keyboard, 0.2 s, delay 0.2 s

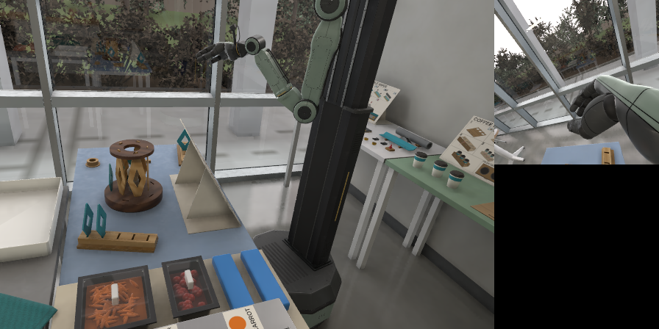R -179 244 1519, -87 47 -15, -18 -1 98, 18, tips 20 38 149, 31 74 150, 8 75 149, -13 48 80. Base. Camera 1486, 5 44 90, 99 -11 0

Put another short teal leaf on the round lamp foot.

> f20 w1 x1
